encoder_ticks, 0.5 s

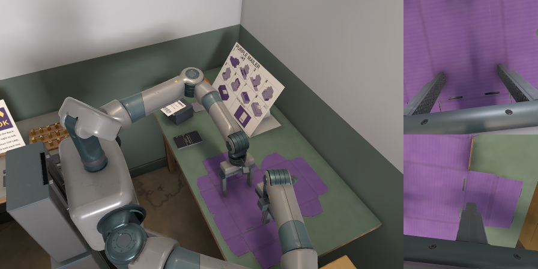R joints 97 47 -95 117 -87 87 -110, 539 -229 85, 2 0 -100, -1 -100 0, 0. L joints 92 17 -100 106 89 -72 -2, 533 -31 16, 0 -14 -99, -100 0 0, 109. Torso joints 608. Base. Camera 118 -611 1118, 27 62 -74, 91 -41 -1
3147,2586,964,3378,1057,3040,792,0,3091,2245,910,3251,3061,1225,2029,109,608,0,0,2048

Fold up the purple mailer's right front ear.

3128,2757,918,3586,999,3011,831,0,3081,2247,906,3248,3057,1232,2025,110,605,0,0,2048
